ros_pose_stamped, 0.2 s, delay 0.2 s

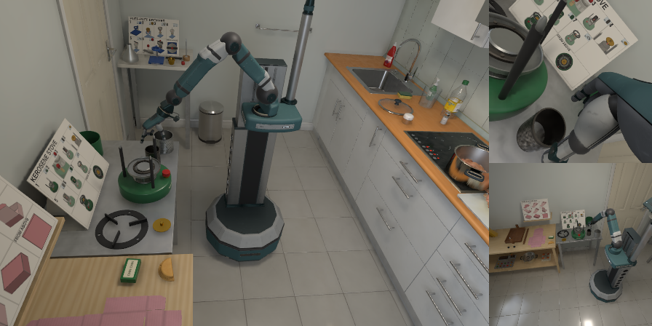R 209 -576 147, 0 0 -100, 22 -97 0, 63, tips 15 -6 124, 15 100 126, 7 43 75. Base. Camera 1567 -424 1070, -77 18 -61, 15 98 10
pose: {position: {x: 0.2090, y: -0.5762, z: 0.1469}, orientation: {x: -0.994, y: -0.113, z: 0.000, w: 0.002}}
gripper: {position: 0.0626}
thumb: {thumb_x: 0.0150, thumb_y: -0.0061, thumb_z: 0.1242}
index: {index_x: 0.0148, index_y: 0.0995, index_z: 0.1256}
middle: {middle_x: 0.0066, middle_y: 0.0435, middle_z: 0.0745}
base: {forward: 0.0000, left: 0.0000, turn_left: 0.000}

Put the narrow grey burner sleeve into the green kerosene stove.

pose: {position: {x: 0.2091, y: -0.5818, z: 0.1468}, orientation: {x: -0.994, y: -0.114, z: 0.001, w: -0.001}}
gripper: {position: 0.0621}
thumb: {thumb_x: 0.0151, thumb_y: -0.0060, thumb_z: 0.1243}
middle: {middle_x: 0.0066, middle_y: 0.0435, middle_z: 0.0738}
base: {forward: -0.0001, left: 0.0000, turn_left: -0.001}
